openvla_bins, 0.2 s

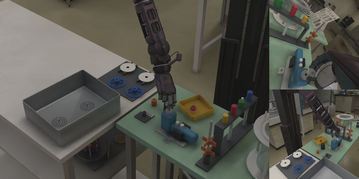R 124 49 1625, 1 79 61, 26 59 -76, 17, tips 13 24 104, 20 53 105, 5 53 105, -8 36 47, -19 35 43. Base. Camera 1164, -1 -79 -61

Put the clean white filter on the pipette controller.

129 129 128 128 128 128 7 128 128 128 128 128 128 128 128 128 128 128 128 128 128 128 128 128 128
